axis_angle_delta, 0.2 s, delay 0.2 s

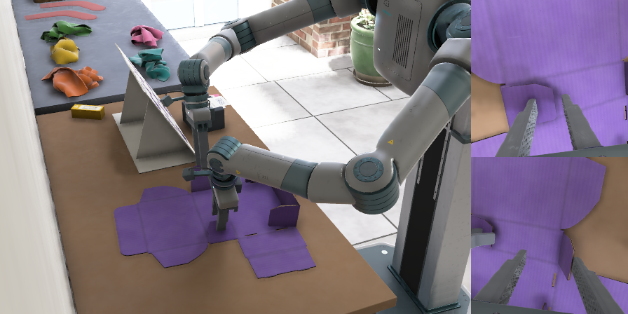R 634 -79 90, 1 27 -96, -3 -96 -27, 72. L 637 95 28, 0 -33 -94, -2 -94 33, 39. Base. Camera 935 1272 959, -24 -82 -52, -96 29 -1

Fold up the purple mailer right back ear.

right position: 0.3 6.1 -5.1; rotation: 0.99 0.03 0.13 4.3; gripper: 3.6
left position: 0.1 0.1 -1.2; rotation: -0.78 0.58 -0.23 0.8; gripper: 3.9
base: 0.0 0.0 0.2
